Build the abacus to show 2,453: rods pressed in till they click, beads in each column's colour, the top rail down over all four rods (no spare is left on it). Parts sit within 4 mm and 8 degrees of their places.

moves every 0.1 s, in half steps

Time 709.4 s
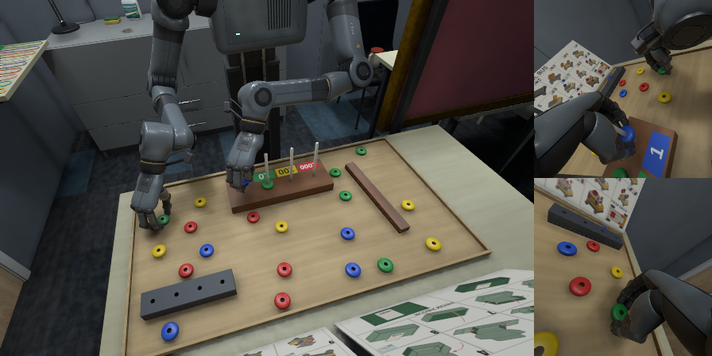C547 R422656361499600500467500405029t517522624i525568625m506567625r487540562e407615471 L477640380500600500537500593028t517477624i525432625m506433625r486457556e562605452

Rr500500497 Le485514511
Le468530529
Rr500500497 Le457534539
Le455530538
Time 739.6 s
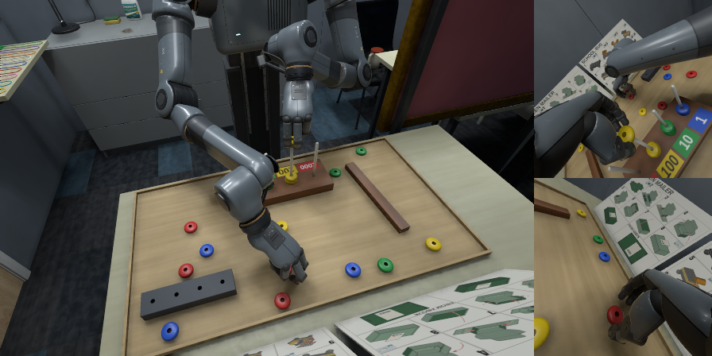C547 R503652323499600499576500435047t517515624i526578625m506578625r487540567e437599413 L510613388501600500504500600029t517477624i525432624m506432625r486457557e567613466

hold
hold
R500508500t500505500i499494500m500494500 L500510500
R500518500 L498518500
R502520500t500505500i499494500m500494500 L498524500
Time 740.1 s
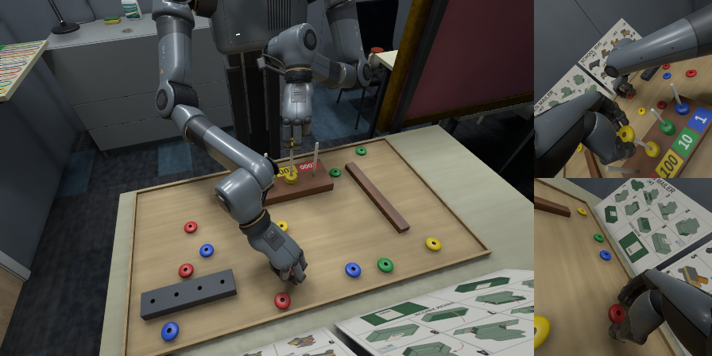C547 R503654323499600499576500435040t517518624i526574625m506574625r487540567e437600413 L510615388501600500504500600029t517477624i525432624m506432625r486457557e567613467

R500516498t500505500i499493500m500494500 L500528500
Rt500505500i499494500m500494500 L502538500
Ri499493500m500494500 L502548500
Rt500503499m500494499 L500566498
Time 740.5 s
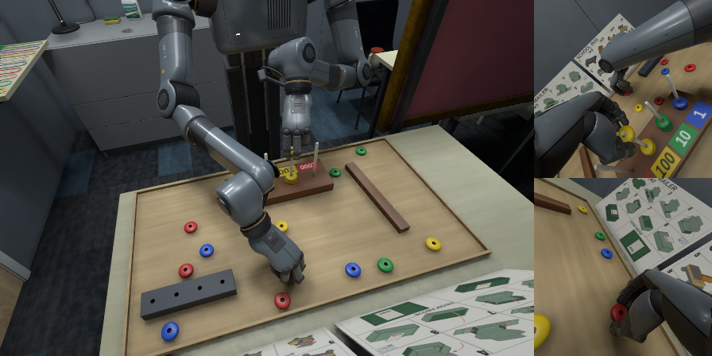C547 R503655323499600499576500435031t517520624i525568625m506568625r487540567e438600413 L510623389501600500504500600029t517477624i525432624m506432625r486457557e568614471

Rt500503499i500497499m500499499 L500580498
Rt500508499i500496499m500498499r500500499 L500576500e512504526
R498504501t501513497i500494498m500497498r500500497 L500558500
Rt501516497i499493498m500495498 L500532500
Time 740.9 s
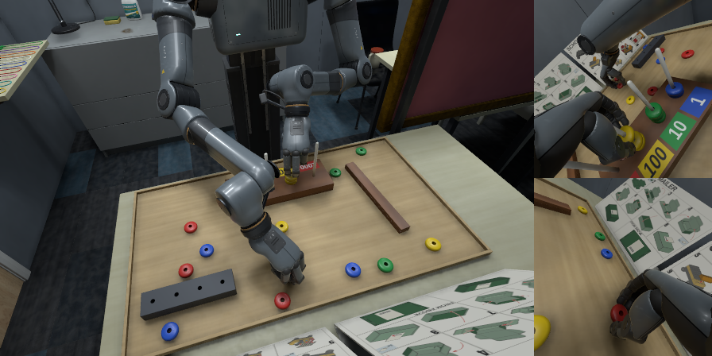C547 R503655323499600499576500435030t517521624i525567625m506567625r487540566e438600413 L510638388501600500504500600029t517477624i525432624m506432625r486457557e570615477

Rr500500497
Ri499492498m500494498r500500497
Rr500500497
Rr500500497 Lt500490498i500504499m500504499
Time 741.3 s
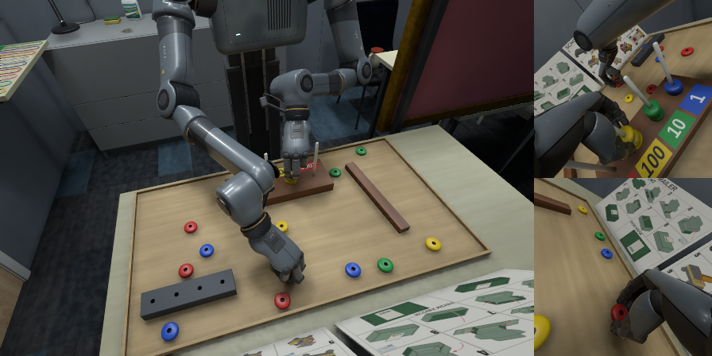C547 R503656323499600499576500435029t517522624i525567625m506567624r487540562e438600413 L510640388501600500504500600029t517477624i525432624m506432625r486457557e570615478

L500498500t500497500i500501500m500501500
Rr500500497 L500494500t500501500i500499500m500499500
L500486500t500501500i500499500m500499500
L500472500t500502500i500498500m500498500
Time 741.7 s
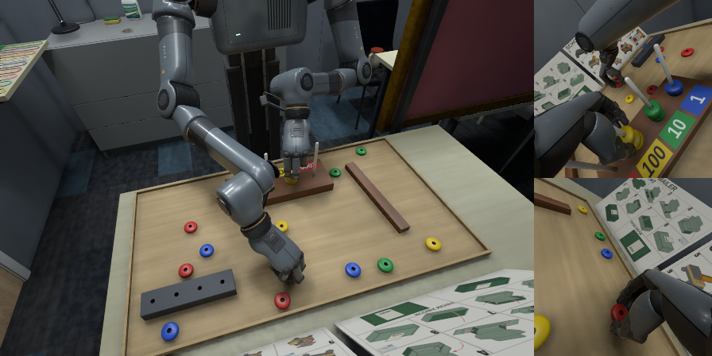C547 R503656323499600499576500435029t517522624i525567625m506567624r487540559e438600413 L510638388501600500504500600032t516479624i526431625m506431625r486457557e570615477

Rr500501498 L502440500500498500500t500502500i500498500m500498500
R498500500 L507410504500496498500t501505500i501494500m500493500r500501501
R498486500 L520400511500490500500t500506500i501492500m500492500r500501505
R500468502r500502499 L534410521502480500500r500503507
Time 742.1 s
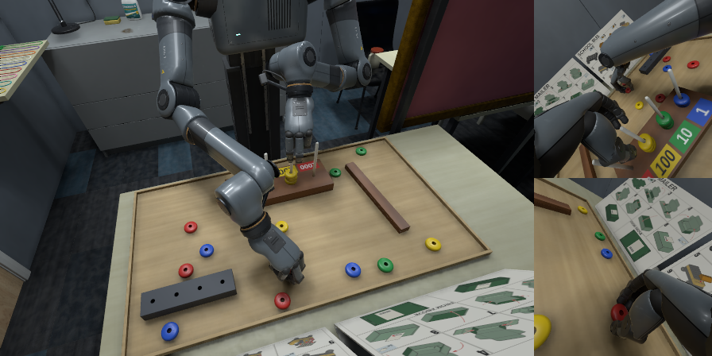C547 R503655323499600499576500435029t517522624i525567625m506567624r487541557e438600413 L513621389501600500500500600042t517483624i526425625m506425625r487458558e569614472

R502444509 L550436533502470500500t500502500r500502507
R506426516 L562462540500464500500r500501505
R511412530 L571484544500458500500r500500503e514504534
R514408543500502500500 L575498545500456498500r500500502
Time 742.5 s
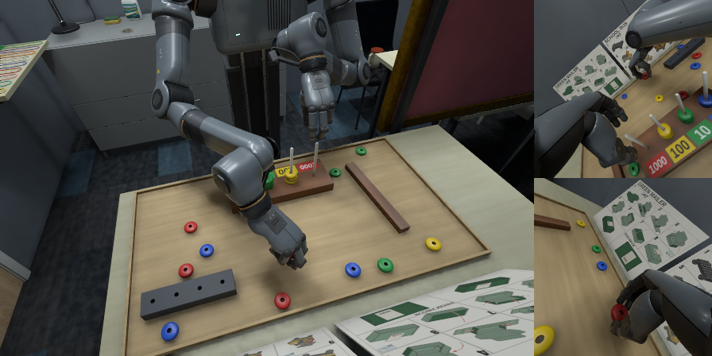C547 R504640327499600498576500435029t517522624i525567625m506567624r486543556e434600414 L525612397500600500474500597047t517485624i526422625m506422625r487460565e569615476

R521414559 L575508545500458498500
R524426570 L573512547502458500500
R529436581502502500500 L573516547502456500500e480518565
R532448588 L573520545500458498500e449524574
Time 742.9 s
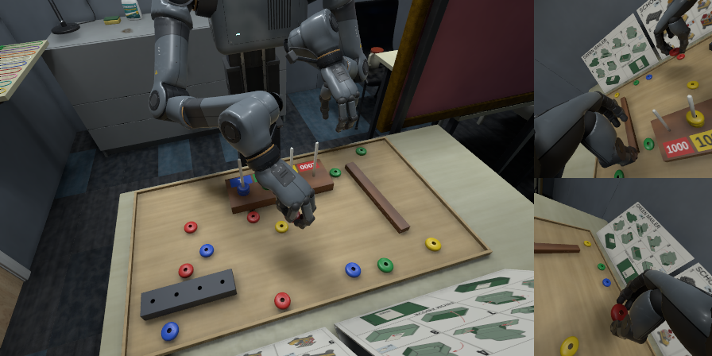C547 R509623341499600498575499434029t517522624i525567625m506567624r486543556e431603417 L542614407499600501445499583047t517485624i526422625m506422625r487460566e569618488

R532458594502502500500 L573528545500458498500e431524580
R534468597502504500500 L571534544500458498500e429516577
R537476600 L569546544500460498500e453504575
R539482600500502500500 L568558542500462498500e466496572
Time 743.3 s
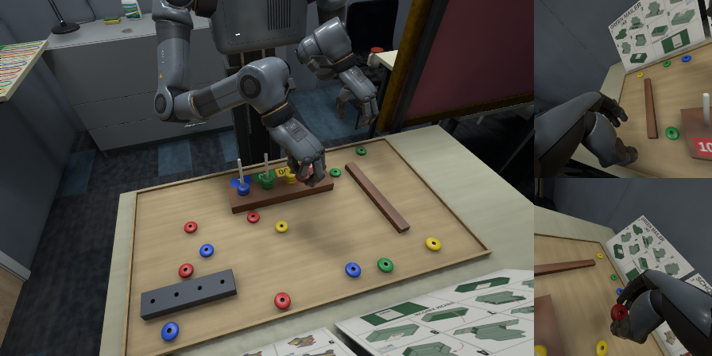C547 R517615362499600498574499432029t517522624i525567625m506567624r486543556e432607423 L557621417499600501422499563047t517485624i526422625m506422625r487460566e556621505

R537488602 L563572538500464498500e474492572
R535490599502502500500 L553586534500468498500
R533494593 L541598525500476500500
R530496579502502500500 L529602517500484500500
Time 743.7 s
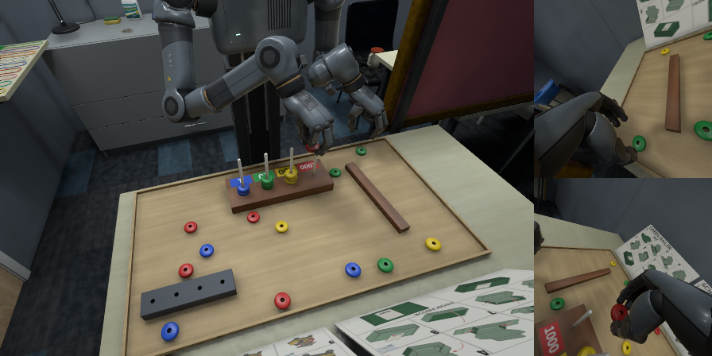C547 R525613384499600498573499431029t517522624i525567625m506567624r486543556e435611428 L569639424499600501409498542047t517485624i526422625m506422625r487460566e552619520

R521500557 L514582510
R512500534 L505554503
R504500516 L500526500
L500508500500498500500
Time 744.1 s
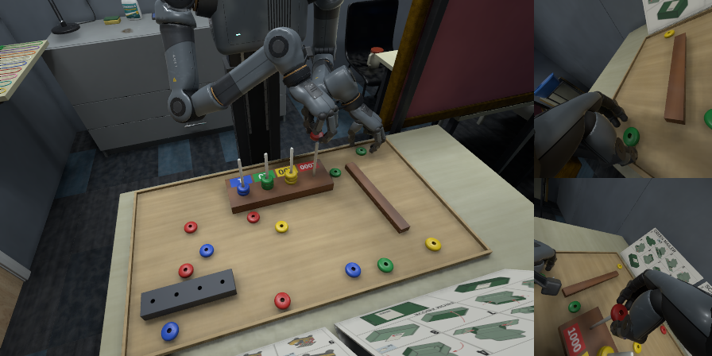C547 R528613393499600499572500431029t517522624i525567625m506567624r486543556e437613431 L571652425499600501408498540047t517485624i526422625m506422625r487460566e551617524

R500500500t502513498
L500498500
hold
hold
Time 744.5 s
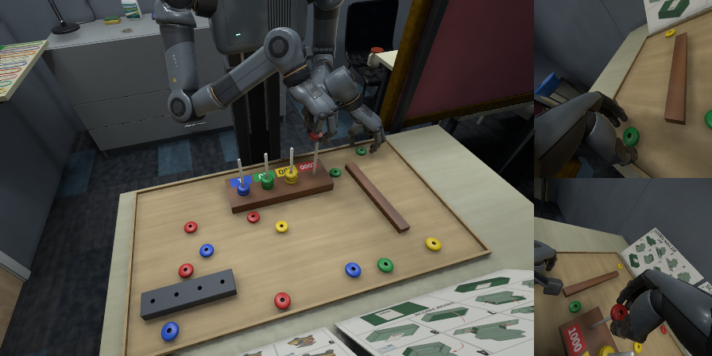C547 R528613393499600499572500431029t517522624i525567625m506567624r486543556e437613431 L571652425499600501408498539047t517485624i526422625m506422625r487460566e550618524

R502508499 L499510498499500498500t500494500i500505500m500506500e510498502
R505518497 L499518498
R504524499 L500520498m500506500
R502528500 L500516500t500495499i500505500m500506499
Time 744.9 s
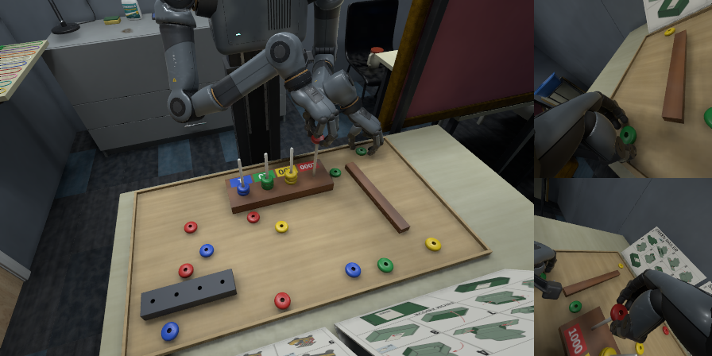C547 R529616392499600499572500431029t517522624i525567625m506567624r486543556e437613431 L571655425500600501408500539037t517480624i526426625m506427625r487460566e552617524

R500536500 L500508500t500495499i500505500m500506499
R498548500 Lm500506500
R500568498 Lt500501500i500505500m500499500
R500582498500502500500 Lt500501500i500505500m500499500
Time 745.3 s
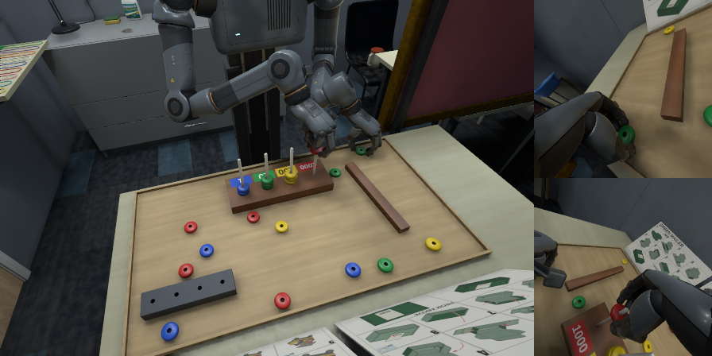C547 R529627392499600499572500431029t517522624i525567625m506567624r486543556e433615435 L571656425500600501408500539031t517479624i526431625m506432625r487460566e552617524

R500574500 Lt500498500i500501500m500502499
R500556500 Lt501493499i500501499m500505499r500500499
R500532502 Lt501488498i500503499m500507498r500500497
Lt501488498
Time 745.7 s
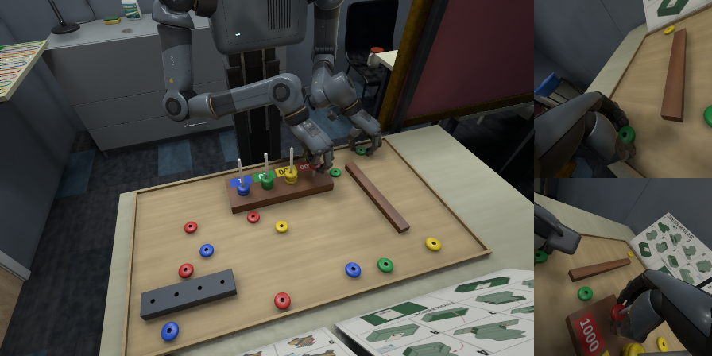C547 R529640392499600499572500430029t517522624i525567625m506566624r486543556e430616439 L571656425500600501408500539030t517479623i525432624m506433624r487460565e552617524

Lt501487498i500504499r500500497
Lt501488498r500500497
Rt501510498i500494498m500496499 Lt501487498i500505499m500506499
Rt500503500i500498500m500499500 Lr500500497
